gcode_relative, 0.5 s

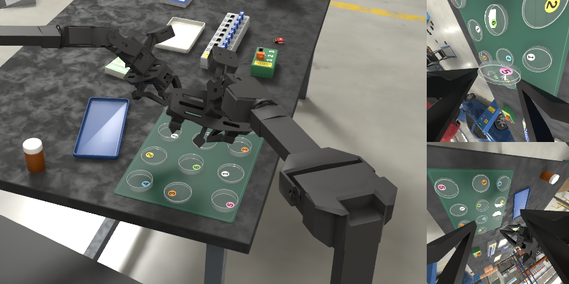R 395 -75 195, 26 51 -82, -52 79 33, 66. L 556 57 112, 29 -60 -75, 35 79 -49, 57. Camera -355 -474 873, 70 33 -64, 46 -88 5

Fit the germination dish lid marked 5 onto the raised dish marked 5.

T1 G91 G1 X33.5 Y19.5 Z8.9 A9.0 B-12.2 C11.2 S66.0
T2 G91 G1 X-57.6 Y-30.8 Z41.8 A-15.7 B12.4 C1.3 S52.4
